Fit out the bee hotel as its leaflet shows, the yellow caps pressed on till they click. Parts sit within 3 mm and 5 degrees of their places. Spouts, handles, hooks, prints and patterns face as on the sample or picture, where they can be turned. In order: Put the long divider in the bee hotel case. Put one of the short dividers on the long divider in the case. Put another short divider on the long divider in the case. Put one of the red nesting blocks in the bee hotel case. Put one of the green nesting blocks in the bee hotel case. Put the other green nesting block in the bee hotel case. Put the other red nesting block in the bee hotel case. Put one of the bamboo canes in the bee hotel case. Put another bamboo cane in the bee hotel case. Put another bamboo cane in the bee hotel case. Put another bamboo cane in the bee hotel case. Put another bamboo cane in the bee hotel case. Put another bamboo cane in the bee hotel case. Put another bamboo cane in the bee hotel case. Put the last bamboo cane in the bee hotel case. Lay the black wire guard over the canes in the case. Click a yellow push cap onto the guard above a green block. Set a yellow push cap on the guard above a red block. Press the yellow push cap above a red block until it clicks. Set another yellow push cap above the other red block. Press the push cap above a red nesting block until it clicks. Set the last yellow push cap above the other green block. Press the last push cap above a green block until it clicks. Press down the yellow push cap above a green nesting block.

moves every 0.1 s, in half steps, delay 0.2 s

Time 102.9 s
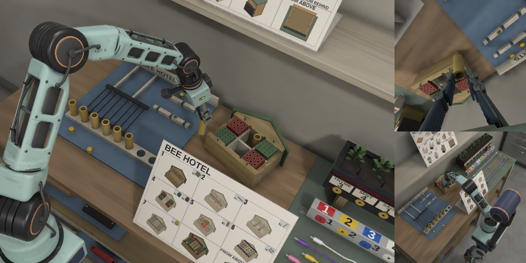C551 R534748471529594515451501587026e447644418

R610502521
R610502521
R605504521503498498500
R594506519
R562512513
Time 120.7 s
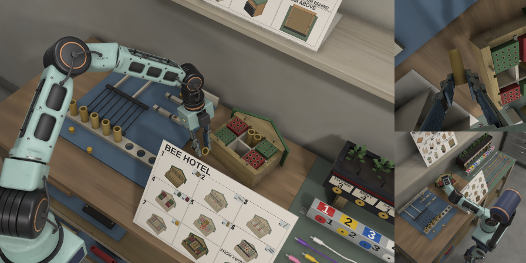C551 R528773457527594480578491562026e432674442

R477498505472492478500
R476500503472492478500
R477502505472492478500
R477504505472492478500e440578510
R479506504472492478500
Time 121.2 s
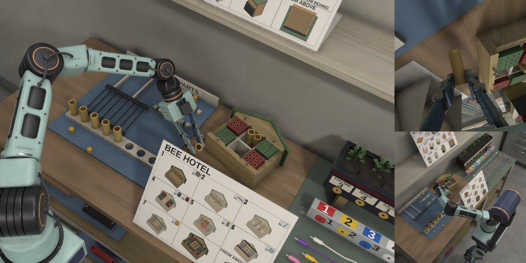C551 R522772458549577459570492571026e414690448

R479508504472492478500
R481512503472492478500
R486516504472490475500
R491522501474492478500
R494524499483496487500
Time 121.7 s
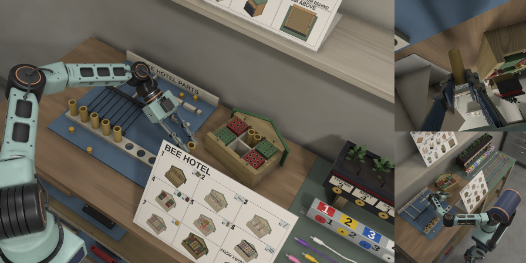C551 R517774460567552447563498577026e401712448

R500524500
R502516499
hold
hold
R498500501
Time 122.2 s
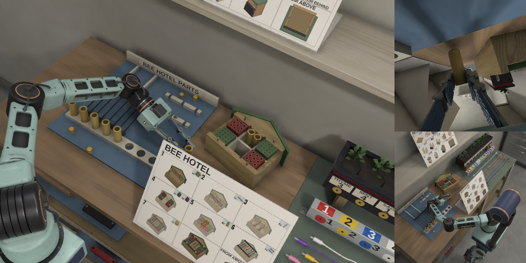C551 R516779460572540444561501579026e401720447

hold
hold
R500506500502500499500
R502512499
R502514499
R500512500
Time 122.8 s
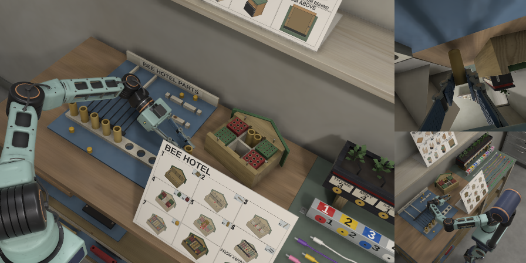C551 R516780460572541444561500579026e401721447

R500508500
R500504500500500500515
hold
hold
hold
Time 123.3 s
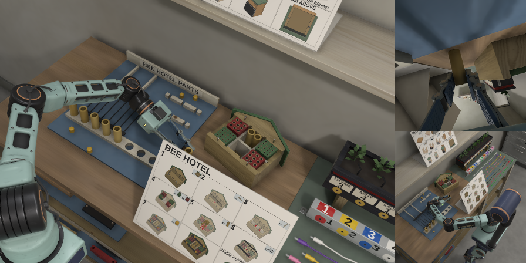C551 R516782460572541444561500579032e402722447

R500500500501500502500
R500500500502498503500
R499498498503496505500
R501496497506494513500
R502494499509492518500
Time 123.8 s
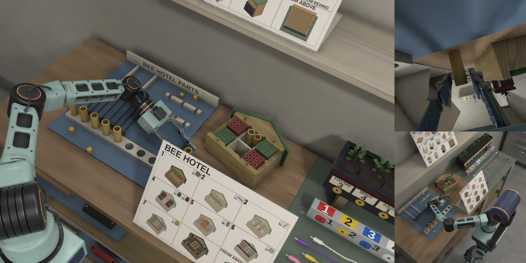C551 R516782460572542445560500580042e401720447

R503492498512490523500
R503492498514488526500
R505490497515488528500
R503492498515488531500
R503492498515488531500
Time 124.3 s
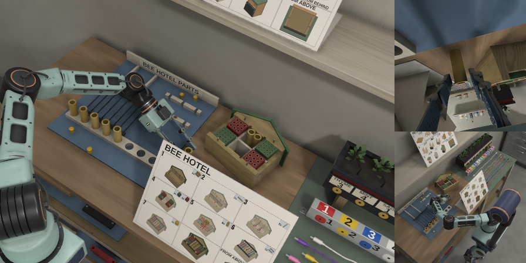C551 R517781459567559456554503584042e401705447

R505490497515488531500
R502490496514488529500
R502490496515488528500
R502490496516488530500
R503488498515488531500
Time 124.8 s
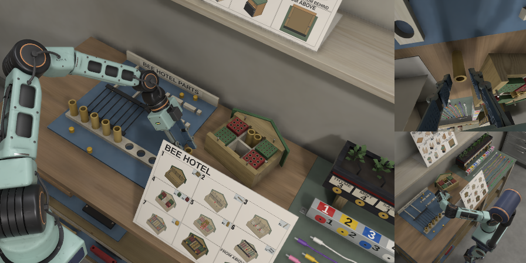C551 R518778458549583474541504591042e416674443

R504490500513490525500
R502492499510492520500
R502494499507494515500
R502496499506496510500
R500500500503498505500
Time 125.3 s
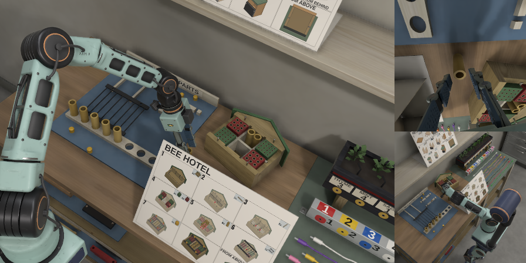C551 R518776457531594489531501595042e432659434

hold
hold
hold
R500502500
R501502502499500498475
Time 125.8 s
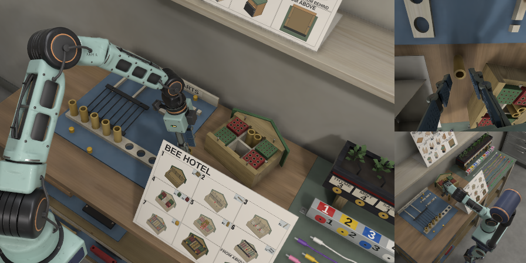C551 R518776457528596491530500595042e434658433

R501502502
hold
hold
hold
hold
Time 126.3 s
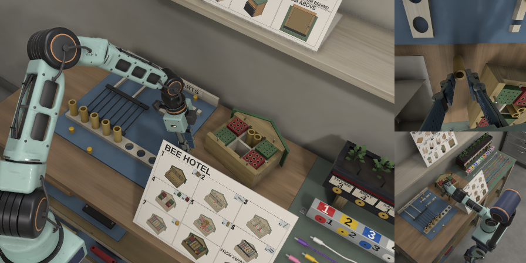C551 R519776458528595491530501595026e434659434

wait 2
R500488500
R500472500e490490495
R500452500498496501500e490478488
R504436500498490501500e493466478
R515420502500484500500e500460469
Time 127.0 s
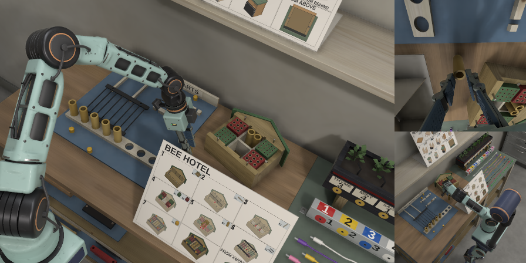C551 R519772458528595491529501596026e432656432

R529414505501480502500e511462465
R549420510500478500500
R568432514500478500500
R584450518500478500500
R592472518500478500500
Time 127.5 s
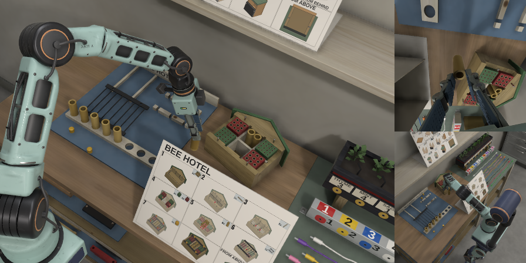C551 R527751459529596496513501599026e437648424

R597488519500478500500
R598496521502478499500
R600502520502476499500
R597506519502476499500
R595514520502478499500
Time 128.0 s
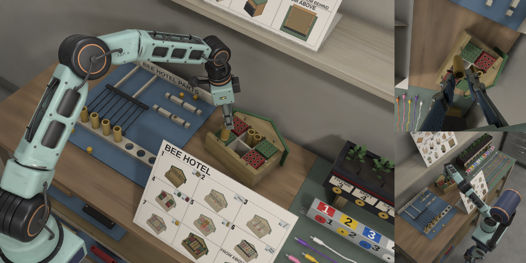C551 R553745464528596501492502600026e460658424

R586522519503480498500
R555526513503486498500
R522524505502494499500
R505514504
hold
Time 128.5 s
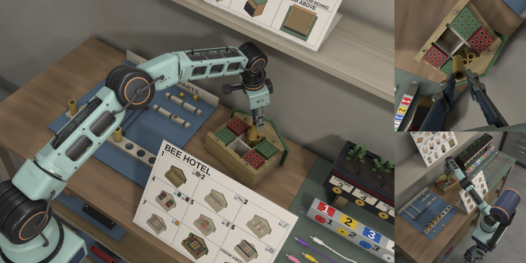C551 R572750468527596506475501597026e477672421

hold
hold
R498506501502498499500
R497512499503498498500
R497514499
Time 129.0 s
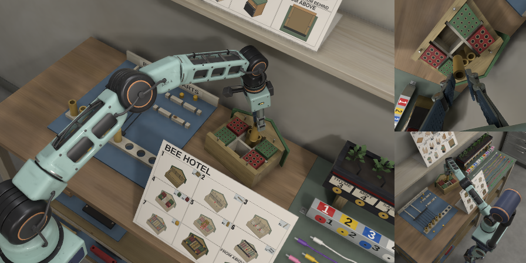C551 R573752468528596507474501597026e477673421

R500516500
R501520502
R500522500
R500522500
R500524500
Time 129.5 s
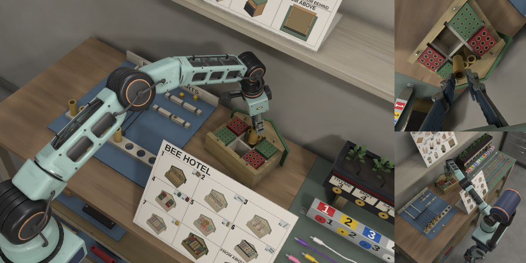C551 R573757468529596508474500596026e477674422

R500530500
R500538500
R499544498
R501546497
R500536500
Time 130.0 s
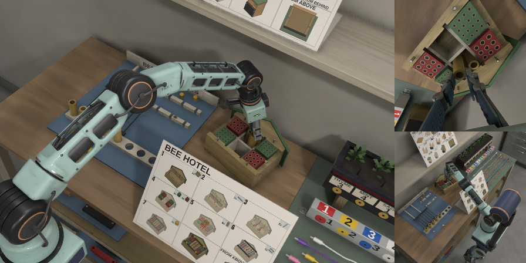C551 R573766468529595508474500596026e477677423

R500524500
R500510500
hold
hold
hold
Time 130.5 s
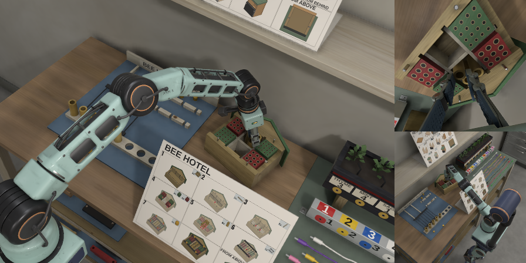C551 R573772468529595508474500596026e478680423

R500500500500500500510
R500500500500500500509
hold
hold
R500498500
R497484499
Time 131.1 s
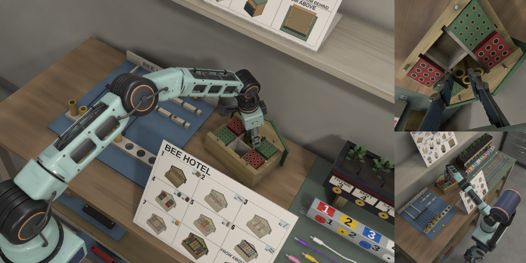C551 R573772468529595508474500596035e478680423

R490470499500500500503
R459466502500498500500e464454511
R425470505499496503500e439436515
R403476507498496501500
R396484504498496501500
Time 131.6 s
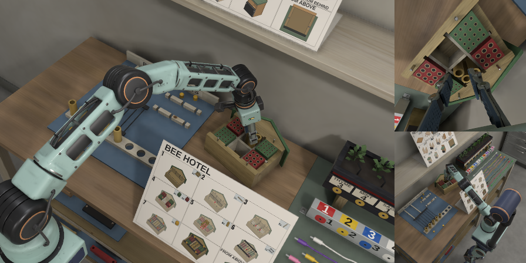C551 R564765469528596509472499596038e470670425

R394492505498496504500
R394496505498496504500
R394498505498496501500
R393498506498496501500
R393498506498496504500
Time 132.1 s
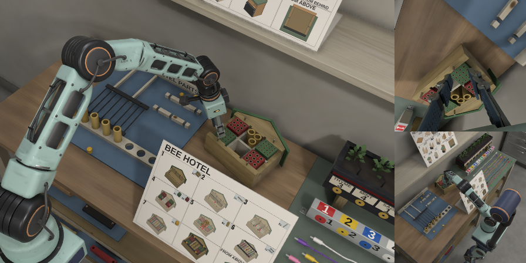C551 R536763470527596509468500595038e450653425

R394500505498496504500
R394502505498496504500
R393500506498494501500
R393500506498494501500
R397500506498496504500
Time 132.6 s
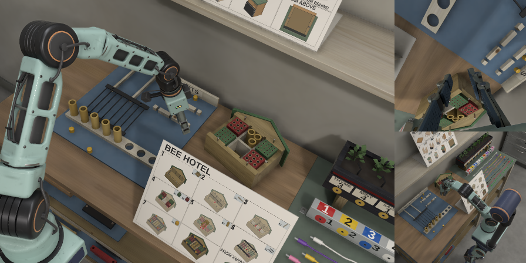C551 R506763472525596510464500593038e432644421

R397502506498496504500e438486487
R394502505
R392504504498496501500
R394506505499494503500
R399512505498496504500
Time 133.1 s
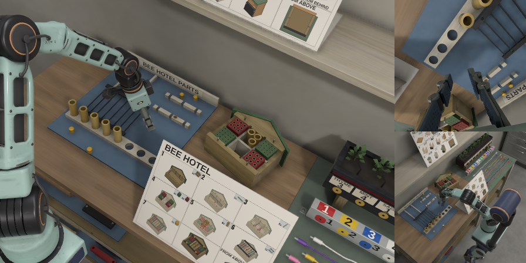C551 R478763474524597510461500592038e415639417

R406520505497496502500
R437526504
R472526501
R493518500
R500506500501500502500
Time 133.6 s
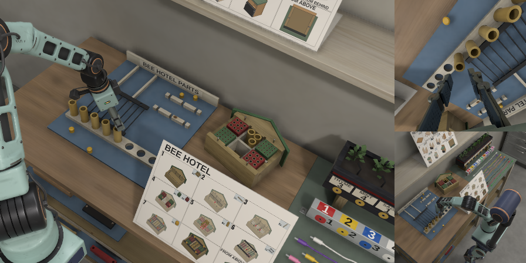C551 R458767475523597509458502591038e405639415

hold
hold
R500508500
R500518500
R501524502
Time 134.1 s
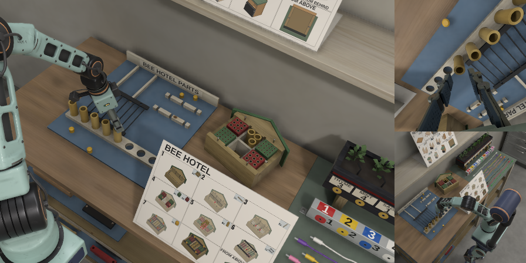C551 R458770475522597510458501591038e405640417

R501522502501498502500
R500512500
R499504498500500500500
R500500500
R501500502500500500478
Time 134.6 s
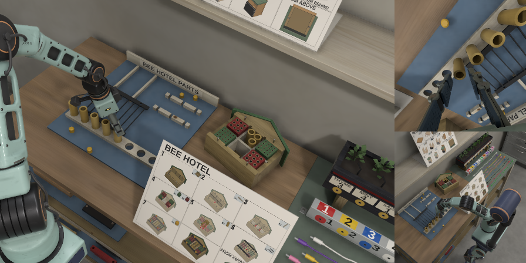C551 R458774475522597510457500590038e406642419

hold
hold
hold
hold
hold
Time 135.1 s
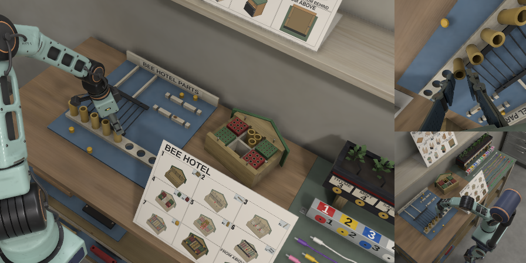C551 R458774475522597510457500590026e406642419

R500486500
R500468500
R502448499500498500500
R509434499500496500500
R529422501500494500500
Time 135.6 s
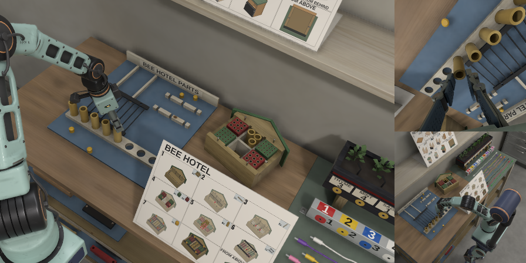C551 R458769475522597510457500590026e406640417

R552420500500492500500
R574430498498492501500
R589448498500492500500e540492496
R597466500500492500500
R600478501499492498500
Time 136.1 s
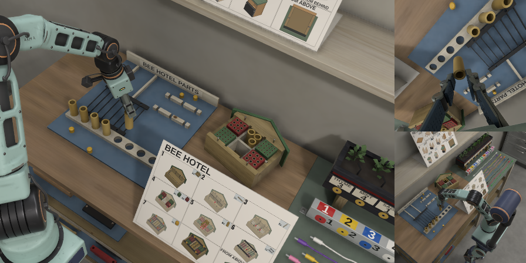C551 R474748474520597512450500587026e414632408

R604486500501492497500
R606494499502490499500
R604498500502490499500
R607498501502492499500
R604500500502492499500
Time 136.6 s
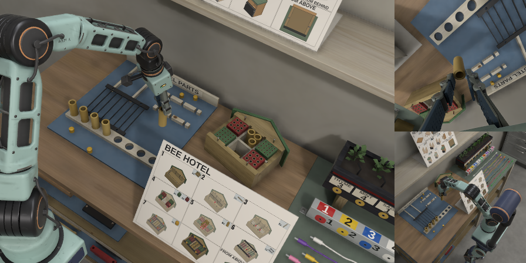C551 R502745474519597513443500582026e430636413

R606500499502492499500
R605502498502492499500
R606500499501492497500
R604502500501492497500
R604502500502492499500
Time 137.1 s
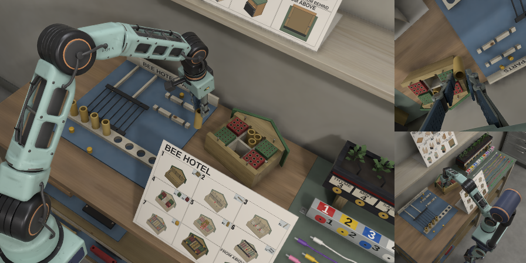C551 R531745474518597514437500578026e450646418

R608504498502492499500
R605508498502492499500
R602514500502492499500
R593518501502492499500
R562522501501494497500
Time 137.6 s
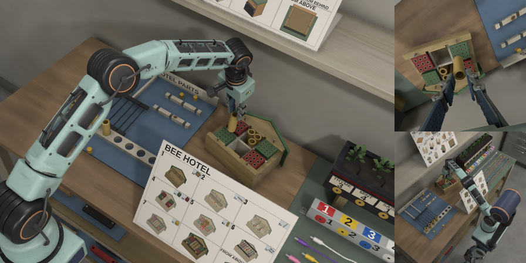C551 R557746473517597515432500573026e468659419

R530522502
R509514504
R501506502502500499500
hold
hold
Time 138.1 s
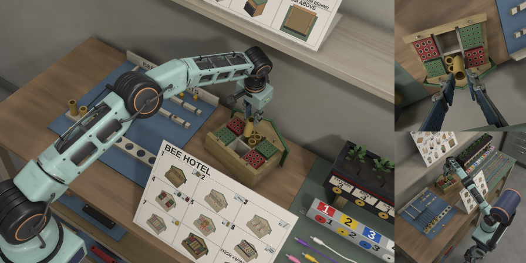C551 R568752473517597517429500571026e481673417

hold
hold
R500504500
R500510500
R500516500
R500516500
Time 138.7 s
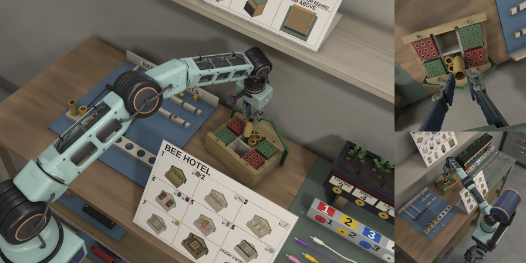C551 R568753473517597517429500571026e481673417

R501518502
R501520502
R500522500
R500522500
R500532500e499516510
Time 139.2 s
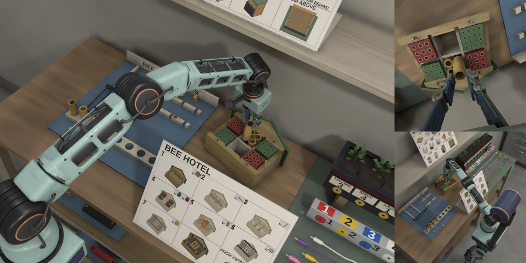C551 R568758474517597517429500571026e481675418

R500540500
R498546501
R500542500
R500534500
R500522500
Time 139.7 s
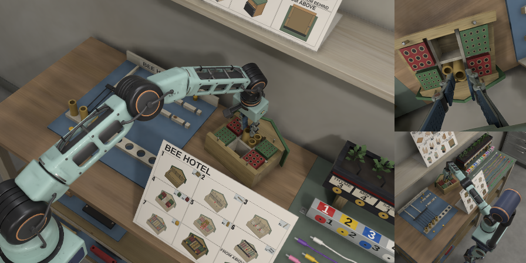C551 R568767474517597517429500571026e481679420

hold
hold
hold
R500500500500500500510
R502500499500500500509
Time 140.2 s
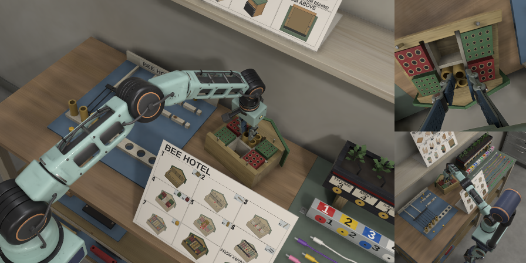C551 R568771474517597517429500571026e482681420

hold
R500500500
R498492501
R496478500
R472468501500502500500
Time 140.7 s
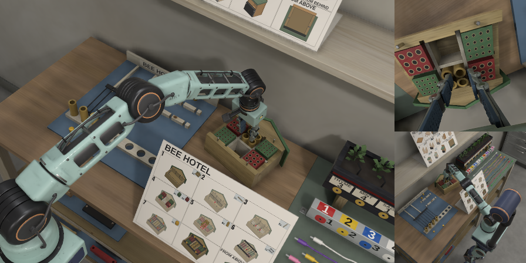C551 R568771474517597517429500571035e482680420

R434466504498506501503
R405472508498508501500
R394482508500508500500
R390490505500508500500
R392494504498510501500
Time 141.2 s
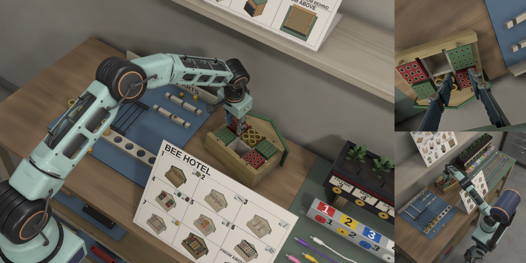C551 R553764475518597516432500574038e472667422

R388498507498510501500e415454511
R390500505498508501500
R388500507498508501500
R392500504498510501500
R391500507498510501500
